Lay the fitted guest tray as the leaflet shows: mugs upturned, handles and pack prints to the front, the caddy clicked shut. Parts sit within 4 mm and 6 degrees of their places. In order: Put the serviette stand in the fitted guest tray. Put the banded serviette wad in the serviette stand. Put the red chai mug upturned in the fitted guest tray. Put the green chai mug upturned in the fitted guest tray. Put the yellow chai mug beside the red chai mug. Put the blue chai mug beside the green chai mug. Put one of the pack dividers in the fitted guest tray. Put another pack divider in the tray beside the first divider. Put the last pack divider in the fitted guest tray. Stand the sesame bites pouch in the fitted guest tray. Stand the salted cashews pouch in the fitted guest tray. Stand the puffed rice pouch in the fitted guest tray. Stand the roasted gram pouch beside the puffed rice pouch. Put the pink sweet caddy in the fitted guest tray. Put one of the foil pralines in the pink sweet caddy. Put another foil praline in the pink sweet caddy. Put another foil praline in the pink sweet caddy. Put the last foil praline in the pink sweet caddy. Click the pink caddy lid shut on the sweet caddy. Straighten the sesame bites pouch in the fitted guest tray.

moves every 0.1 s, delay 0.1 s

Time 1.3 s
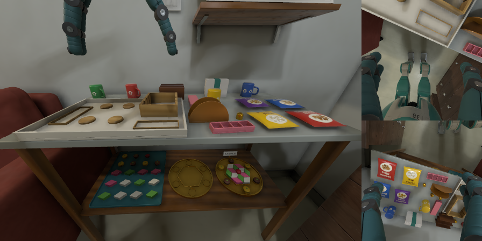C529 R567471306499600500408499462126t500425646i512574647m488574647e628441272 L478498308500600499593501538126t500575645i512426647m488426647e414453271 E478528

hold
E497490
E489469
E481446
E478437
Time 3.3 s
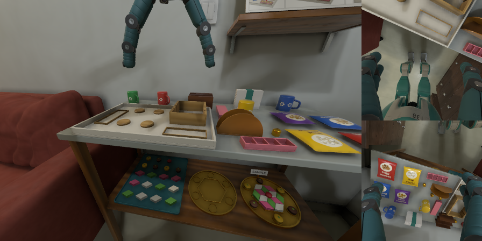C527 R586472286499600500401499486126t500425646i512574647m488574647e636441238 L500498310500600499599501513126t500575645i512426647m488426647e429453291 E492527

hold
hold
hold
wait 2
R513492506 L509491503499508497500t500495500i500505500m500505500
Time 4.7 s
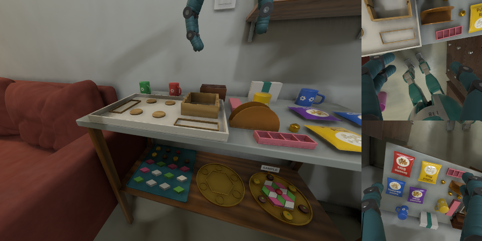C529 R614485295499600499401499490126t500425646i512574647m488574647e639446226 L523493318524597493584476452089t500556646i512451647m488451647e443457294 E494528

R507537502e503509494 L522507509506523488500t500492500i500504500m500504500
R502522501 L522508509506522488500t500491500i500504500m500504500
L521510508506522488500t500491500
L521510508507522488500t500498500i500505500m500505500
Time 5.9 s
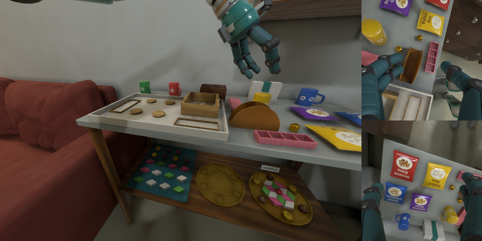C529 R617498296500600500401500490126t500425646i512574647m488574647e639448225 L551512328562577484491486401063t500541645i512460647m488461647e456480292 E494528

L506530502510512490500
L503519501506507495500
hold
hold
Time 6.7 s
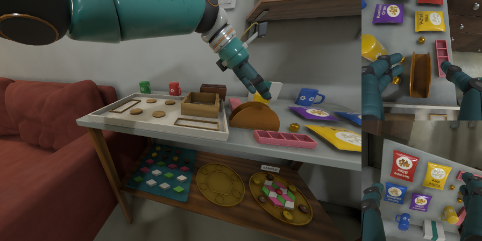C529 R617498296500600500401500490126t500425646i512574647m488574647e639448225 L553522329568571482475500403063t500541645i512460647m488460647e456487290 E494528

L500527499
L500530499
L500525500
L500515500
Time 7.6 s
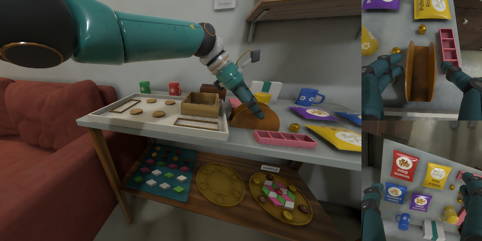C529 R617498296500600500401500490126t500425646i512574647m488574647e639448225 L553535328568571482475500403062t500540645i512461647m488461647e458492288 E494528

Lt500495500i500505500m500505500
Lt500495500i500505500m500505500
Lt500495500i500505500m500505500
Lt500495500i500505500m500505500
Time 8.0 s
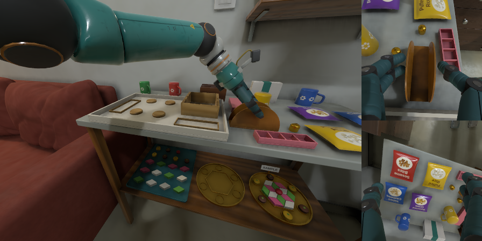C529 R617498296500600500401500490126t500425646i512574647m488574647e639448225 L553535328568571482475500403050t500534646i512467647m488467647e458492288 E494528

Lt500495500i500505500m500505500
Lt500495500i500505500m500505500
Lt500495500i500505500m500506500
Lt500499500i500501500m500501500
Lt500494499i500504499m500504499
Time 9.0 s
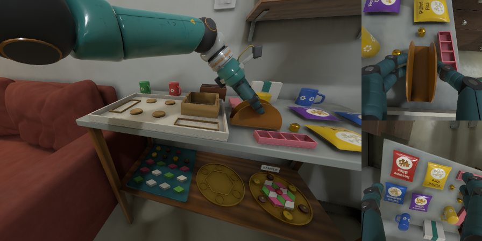C529 R617498296500600500401500490126t500425646i512574647m488574647e639448225 L553529328568571483476500403039t500528645i512472646m488472647e456490289 E494528

L477463504502491503500
L463471509501487504500
L455481513500485504500
L451489515500484503500
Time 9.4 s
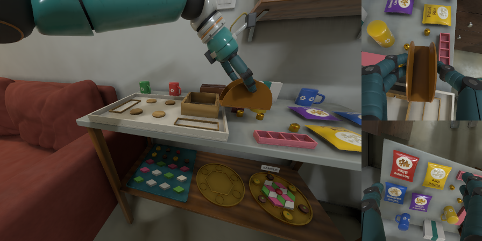C529 R617498296500600500401500490126t500425646i512574647m488574647e639448225 L539517332566575497494501400039t500528645i512472646m488472647e439485292 E494528

L450492516500482503500e456499496
L449496516499480503500
L449497516499479502500
L450498516500478501500
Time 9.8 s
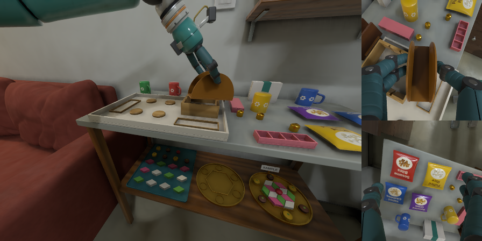C529 R617498296500600500401500490126t500425646i512574647m488574647e639448225 L516514339561578516523501403039t500528645i512472646m488472647e420484289 E494528

L451499515500477500500
L450500515500476500500
L450500516500476500500
L450501516500476499500
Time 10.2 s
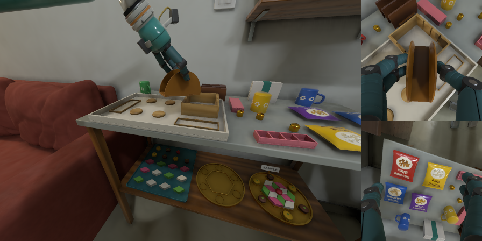C529 R617498296500600500401500490126t500425646i512574647m488574647e639448225 L494514347551578536556502417039t500528645i512472646m488472647e404483283 E494528

L451502516501476499500
L451503517502477499500
L450504517503478498500
L450506516503480498500
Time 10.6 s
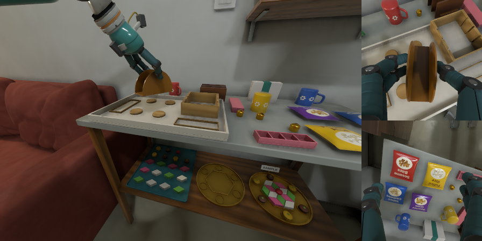C529 R617498296500600500401500490126t500425646i512574647m488574647e639448225 L472516354537576554581502442039t500528645i512472646m488472647e393484276 E494528

L451509516503481498500
L452513516503482497500
L454517515503483497500
L462521512502487499500
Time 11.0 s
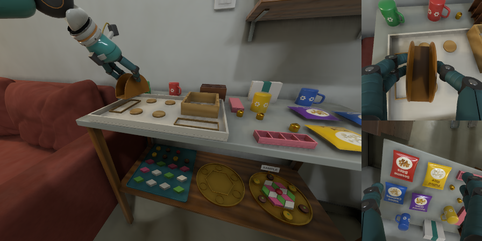C529 R617498296500600500401500490126t500425646i512574647m488574647e639448225 L451521362524572565594500466039t500528645i512472646m488472647e386487269 E494528

L473523509501491500500
L486516505500495500500
L496506501500498500500
hold
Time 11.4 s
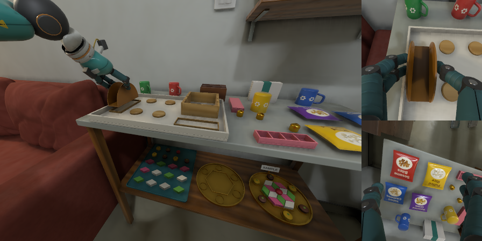C529 R617498296500600500401500490126t500425646i512574647m488574647e639448225 L443528364518571568597500474039t500528645i512472646m488472647e385490267 E494528

hold
L501505500501500500500
L502509500
L502509500
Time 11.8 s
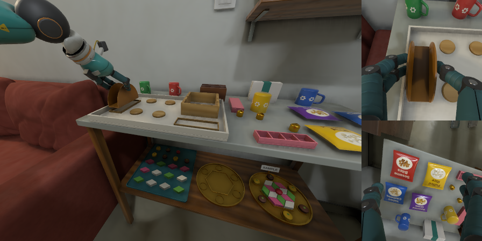C529 R617498296500600500401500490126t500425646i512574647m488574647e639448225 L444530364518571568597500475039t500528645i512472646m488472647e385491266 E494528

L501507501
L500507500
L499506500
L499504500
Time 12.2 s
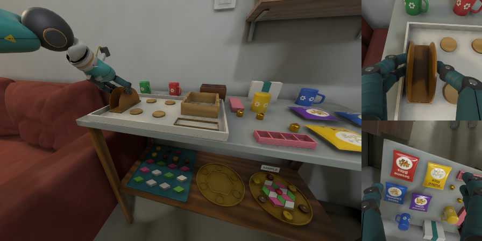C529 R617498296500600500401500490126t500425646i512574647m488574647e639448225 L444533364518571568597500475039t500528645i512472646m488472647e386493266 E494528

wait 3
Lt500492498i500506499m500506499
Lt500501500i500501500m500501500
Lt500502500i500498500m500498500
Lt500502500i500497500m500497500
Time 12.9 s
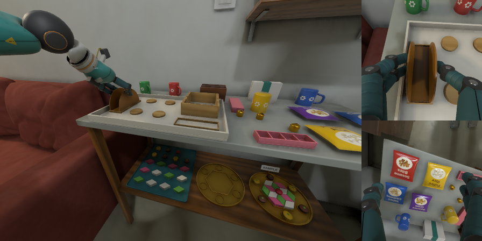C529 R617498296500600500401500490126t500425646i512574647m488574647e639448225 L444533364518571568597500475043t500531645i512471647m488471647e386493266 E494528

Lt500503500i500496500m500496500
Lt500506500i500494500m500494500
hold
Lt500504500m500496500
hold
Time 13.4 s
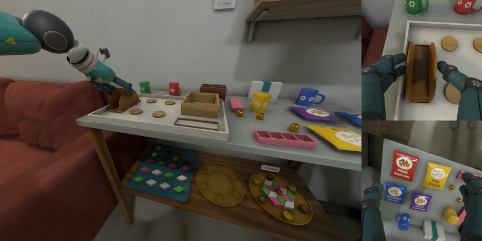C529 R617498296500600500401500490126t500425646i512574647m488574647e639448225 L444533364518571568597500475054t500536645i512465647m488465647e386493266 E494528

hold
L500493497
L498480492
L497477491
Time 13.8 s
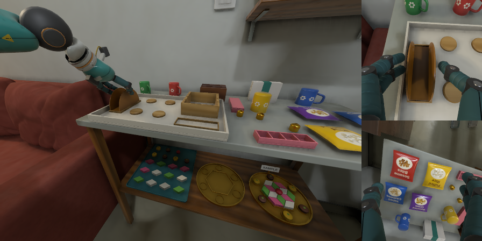C529 R617498296500600500401500490126t500425646i512574647m488574647e639448225 L443529363518571569597500475055t500537645i512465647m488464647e384491265 E494528

L499488495
hold
hold
hold
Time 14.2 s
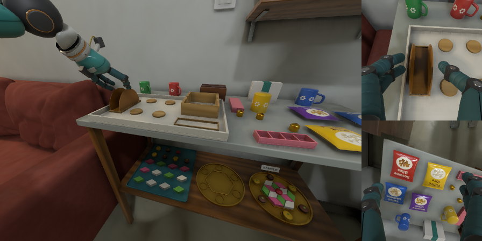C529 R617498296500600500401500490126t500425646i512574647m488574647e639448225 L443526361518571568597500475055t500537645i512465647m488464647e383490265 E494528

R492487502500503500500
R482475506500507500500
R471475510500510500500
R463481512500512500500
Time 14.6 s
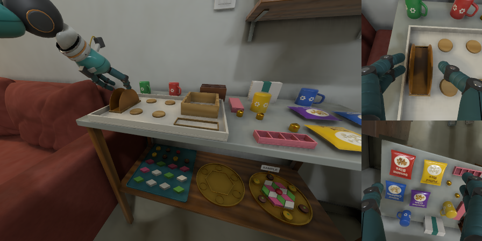C529 R610490298500600500400500499126t500425646i512574647m488574647e638446231 L443526361518571568597500475055t500537645i512465647m488464647e383490265 E494528

R459486514500514500500
R457490514500515500500
R456494514500516500500
R456497514500516501500
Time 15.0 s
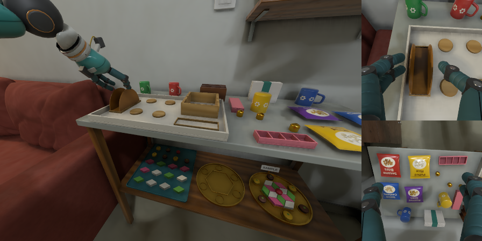C529 R592485304501600500402501521126t500425646i512574647m488574647e633440244 L443526361518571568597500475055t500537645i512465647m488464647e383490265 E494528

R456499514500516501500
R457501514500515500500
R462504512500513500500
R469505510501511501500e485496521
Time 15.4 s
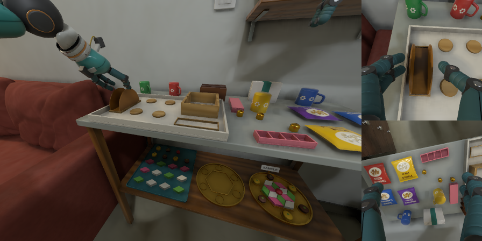C529 R573485310501600499409501542126t500425646i512574647m488574647e624435257 L443526361518571568597500475055t500537645i512465647m488464647e383490265 E494528

R483503506501506501500
hold
hold
hold
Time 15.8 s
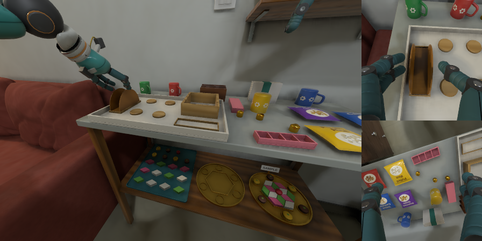C529 R569486312500600500412500547126t500425646i512574647m488574647e622435260 L443526361518571568597500475055t500537645i512465647m488464647e383490265 E494528

hold
hold
Re497491497
hold
R500500500e497490496
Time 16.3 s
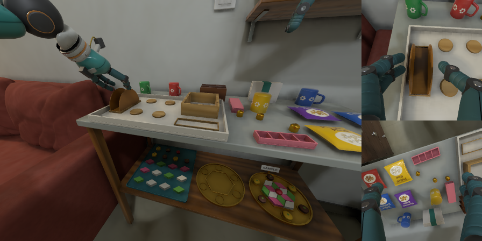C529 R569486312500600500412500547126t500425646i512574647m488574647e621433259 L443526361518571568597500475055t500537645i512465647m488464647e383490265 E494528

Re496488496 L500499500
Re495488496
Re495488496
Re495489496
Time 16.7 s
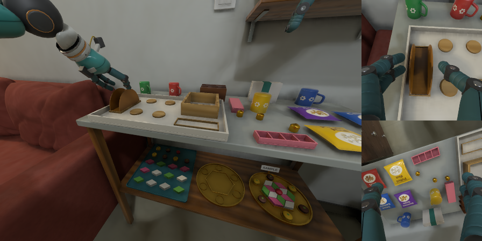C529 R569486312500600500412500547126t500425646i512574647m488574647e619428257 L443526361518571568597500475055t500537645i512465647m488464647e383490265 E494528

Re494487496
Re492486496
Re491485495
R500501499499500500500e490485495
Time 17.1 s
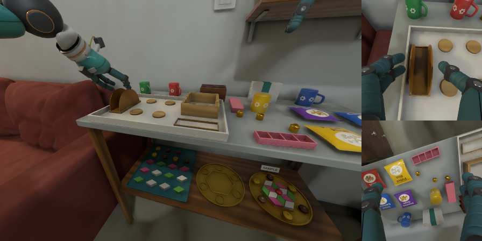C529 R569486312500600500412500547126t500425646i512574647m488574647e616422255 L443526361518571568597500475055t500537645i512465647m488464647e383490265 E494528

Re488483494
Re486481494
Re485481494
hold
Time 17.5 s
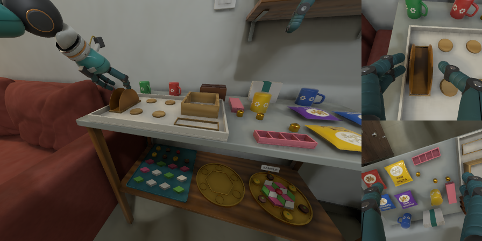C529 R569486312500600500412500547126t500425646i512574647m488574647e611414252 L443526361518571569597500475055t500537645i512465647m488464647e383489265 E494528

hold
hold
hold
R488505504500503500500
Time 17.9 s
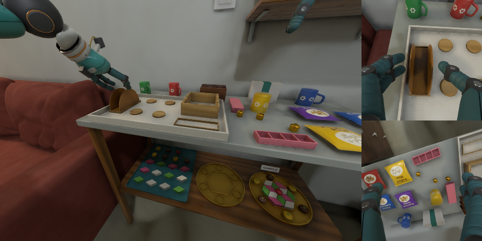C529 R569486312500600500412500547126t500425646i512574647m488574647e610413252 L443526361518571568597500475055t500537645i512465647m488464647e383490265 E494528

R477510507500506500500
R478515507500507499500e483497516
R484517505500506500500e490502514
R493511502e495502508
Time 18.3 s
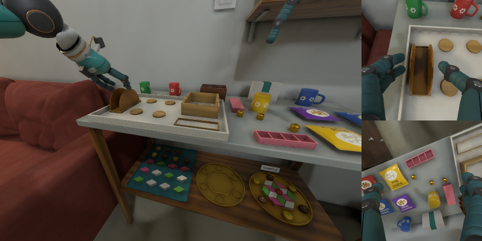C529 R561492315501600500417501555126t500425646i512574647m488574647e603411258 L443526361518571568597500475055t500537645i512465647m488464647e383490265 E494528

R498503500e499500502
Re501500500
R500500500
L498498499
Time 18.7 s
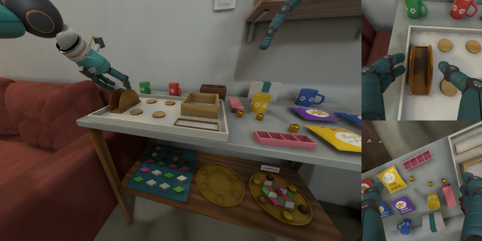C529 R560493315500600500417500556126t500425646i512574647m488574647e602411259 L443526361518571568597500475055t500537645i512465647m488464647e383490265 E494528

L491484494
R500500500 L483470487
L483468472
L486475458
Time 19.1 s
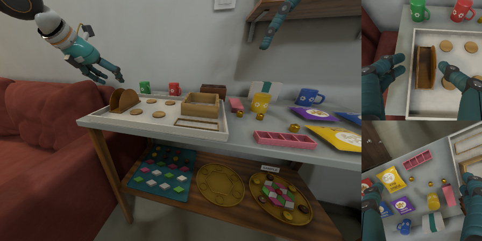C529 R560493315500600500417500555126t500425646i512574647m488574647e603412259 L437516355518571569597500475055t500537645i512465647m488464647e377483259 E494528

L490487450
L494499449
L499512457
L503520469
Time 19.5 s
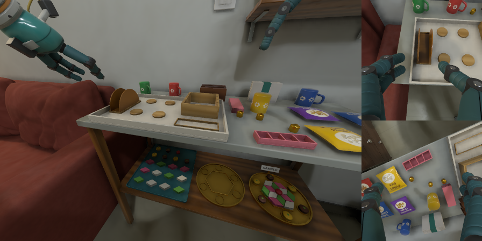C529 R560493315500600500417500555126t500425646i512574647m488574647e603412259 L434515334518570569597500475055t500537645i512465647m488464647e367478245 E494528

L503516484
L501506495
hold
hold
hold
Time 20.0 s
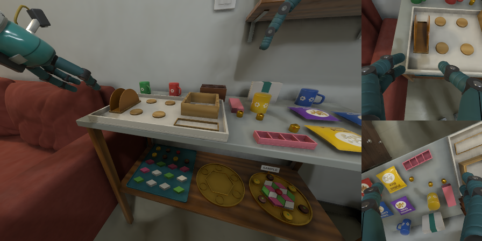C529 R560493315500600500417500556126t500425646i512574647m488574647e602411259 L435519330518571569597500475055t500537645i512465647m488464647e366479242 E494528

B503497494
B508491483
B513485471
B518479461
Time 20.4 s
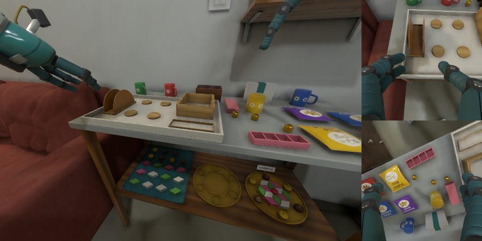C529 R560493315500600500417500556126t500425646i512574647m488574647e603412259 L435519330518571569597500475055t500537645i512465647m488464647e367479243 E494528

B522474451
B525469443
B527466438
B529464435
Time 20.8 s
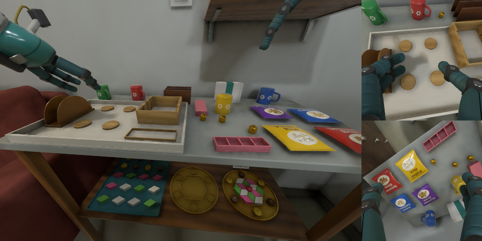C529 R560493315500600500417500556126t500425646i512574647m488574647e603412259 L435519330518571568597500475055t500537645i512465647m488464647e367479243 E494528

B529463433
B529463432
B528465435
B526468439
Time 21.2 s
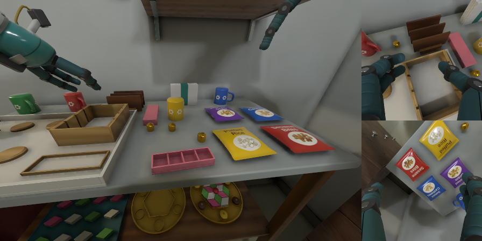C529 R560493315500600500417500555126t500425646i512574647m488574647e603412258 L435519330518571568597500475055t500537645i512465647m488464647e366479242 E494528

B523471446
B520476454
B516481464
B511487475
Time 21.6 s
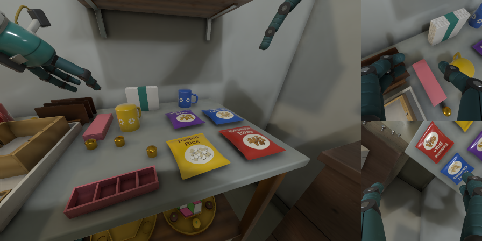C529 R560493315500600500417500555126t500425646i512574647m488574647e602412258 L435519330518571568597500475055t500537645i512465647m488464647e366479242 E494528

B506493487
hold
hold
hold
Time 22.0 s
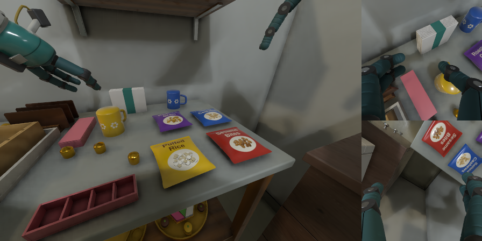C529 R560493315500600500417500555126t500425646i512574647m488574647e603412259 L435519330518571568597500475055t500537645i512465647m488464647e366479243 E494528

hold
hold
hold
hold
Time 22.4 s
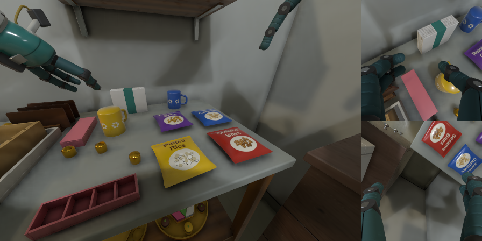C529 R560493315500600500417500555126t500425646i512574647m488574647e602412259 L435519330518571568597500475055t500537645i512465647m488464647e366479242 E494528

E502500
E517500
E546500
E580500
E610500
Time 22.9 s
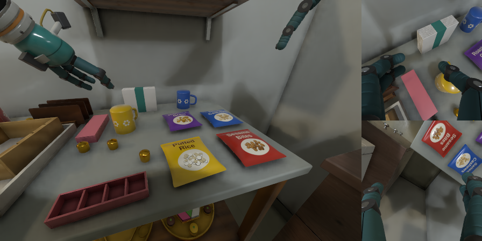C529 R573493304500600500427500568126t500425646i512574647m488574647e606411242 L452519339528571565592500460055t500537645i512465647m488464647e371479263 E503528

E627500
E629500
E614500
E585500
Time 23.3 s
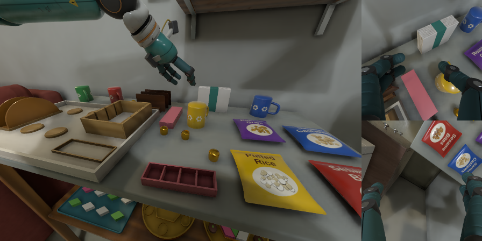C529 R603493255500600500472500596126t500425646i512574647m488574647e599411184 L517519347558571541558500418055t500537645i512465647m488464647e408479324 E534528

E549500
hold
hold
hold
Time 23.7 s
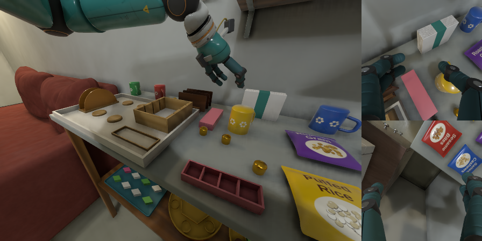C529 R607493237500600500489500599126t500425646i512574647m488574647e591411168 L537519342564571531543500410055t500537645i512465647m488464647e426479338 E544528

hold
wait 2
L502495501492495497500t500498500i500501500m500502500
L504490501484490495500t500491499i500506499m500507499
L506489502480488494500t500495499i500504499m500504499
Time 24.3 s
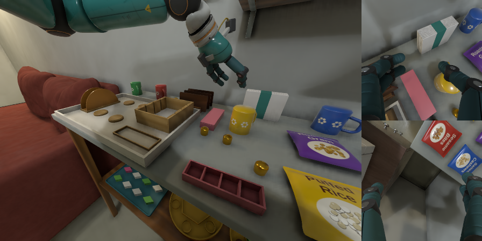C529 R607493237500600500489500599126t500425646i512574647m488574647e591411168 L538517342564571528548491413054t500536645i512465647m488465647e427479338 E544528

L507491503479487493500t500501500i500500501m500499500
L508493503478486494500i500498501m500497501
L509495503478485495500
L510496504478485495500
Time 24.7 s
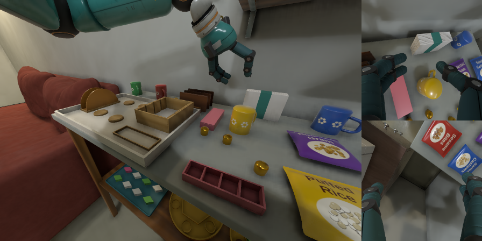C529 R607493237500600500489500599126t500425646i512574647m488574647e591412168 L541514343566573518562461432051t500534645i512466647m488466647e429481339 E544528

L509497504478486495500
L509498503478486496500
L509499503478486497500
L509499503478485498500
